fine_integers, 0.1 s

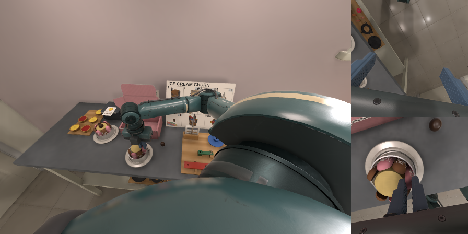R 411 -148 97, -1 -1 -100, -77 -64 1, 10. L 300 230 386, 0 0 -100, 0 100 0, 110. Base. Head -43 45. Camera 89 -56 581, 52 -49 -70, -69 -73 0
41067,-14793,9673,28348,-13293,-14,955,29980,23006,38592,-26,31370,-71,11000,0,0,0,-7557,7798

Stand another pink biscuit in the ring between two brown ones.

41065,-14794,9073,28358,-13305,1,780,29986,22985,38568,-24,31371,-71,11000,-4,-4,0,-7551,7797
